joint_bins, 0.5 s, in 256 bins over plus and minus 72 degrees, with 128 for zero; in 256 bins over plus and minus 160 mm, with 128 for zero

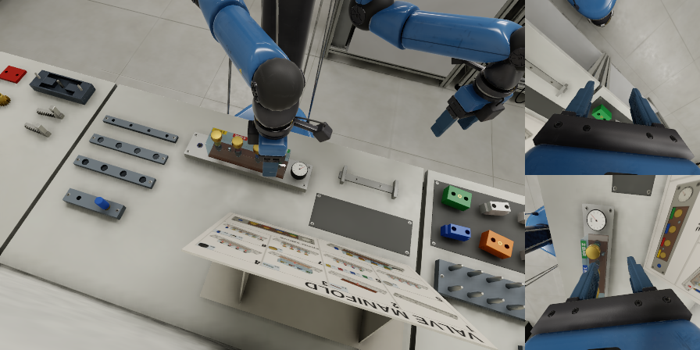R joints -40 27 77 0 -104 115, 474 117 972, 0 0 -100, 96 27 0, 52. L joints 59 -3 116 0 -114 -24, 249 494 966, 0 0 -100, -57 82 0, 64. Torso joints 796. Base. Camera 783 180 1534, -43 -11 -90, -30 95 3

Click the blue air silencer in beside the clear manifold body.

149 126 129 128 129 69 88 128 128 128 128 128 128 173 128 128 128 128
